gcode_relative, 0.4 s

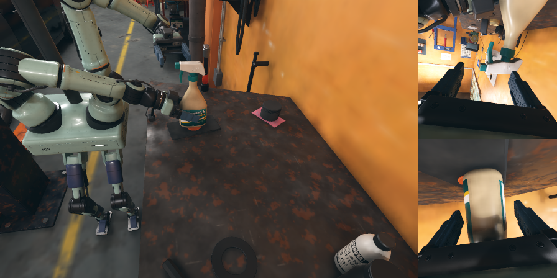R 82 489 70, -5 90 -44, -99 -9 -7, 94. L 28 436 254, 96 21 -18, -21 98 -1, 82. Camera 744 411 559, -71 16 -69, 17 98 6

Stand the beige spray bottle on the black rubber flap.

T1 G91 G1 X1.1 Y-26.5 Z13.7
T2 G91 G1 X-16.8 Y-3.8 Z13.1
